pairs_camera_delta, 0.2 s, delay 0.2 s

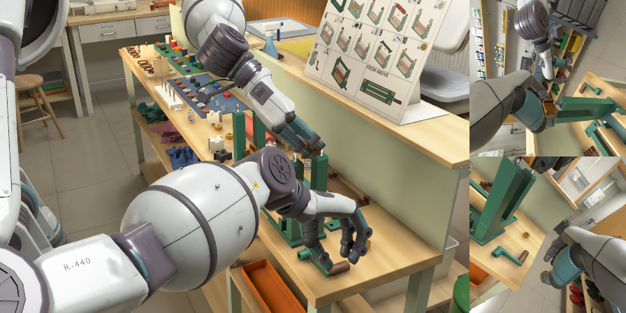R 189 183 876, 25 90 37, 88 -37 31, 25, tips 21 35 153, 30 80 155, 5 80 154. L 143 -25 965, 66 57 49, -30 -40 87, 28, tips 22 -35 152, 29 -83 154, 6 -83 154. Base. Camera 672, -4 -88 -47

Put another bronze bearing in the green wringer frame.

R: position x=+0 y=+0 z=+0 grip=+1 thumb thumb_x=+1 thumb_y=+0 thumb_z=+0 index index_x=+0 index_y=+0 index_z=-1 middle middle_x=+0 middle_y=+0 middle_z=+0 | L: position x=+1 y=+10 z=+5 rotation rx=+0.2 ry=-1.1 rz=-0.1 grip=-15 thumb thumb_x=+2 thumb_y=-19 thumb_z=-5 index index_x=+0 index_y=+14 index_z=-4 middle middle_x=+0 middle_y=+7 middle_z=-2 | base forward=+0 left=+0 turn_left=+0.0
